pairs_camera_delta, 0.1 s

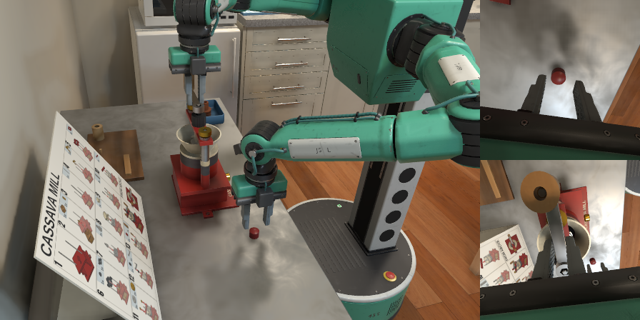R -107 -146 949, -5 83 55, 96 -12 27, 17. L 37 138 905, -4 83 56, 96 -13 27, 39. Camera 655, 5 -83 -55

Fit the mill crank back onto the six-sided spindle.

R: position x=+0 y=+4 z=+2 rotation rx=+0.0 ry=-0.1 rz=+0.1 grip=-17
